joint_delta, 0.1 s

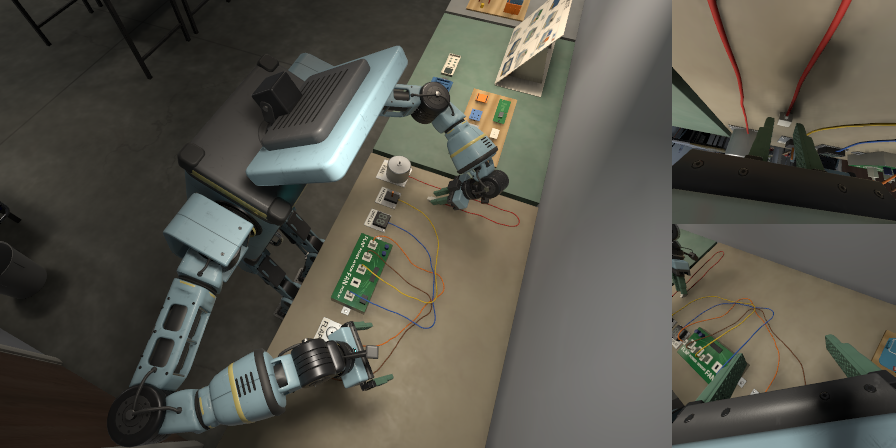R joints 94 83 -70 130 -93 49 3, 453 -277 209, 48 47 -74, 70 -71 0, 110. L joints 101 38 -103 66 -70 104 30, 448 316 25, -68 -3 -74, 4 -100 0, 28. Torso joints 434. Base. Camera 456 -445 1081, -23 43 -87, 90 43 -3

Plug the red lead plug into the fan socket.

L492499499497496492497500 B500500500
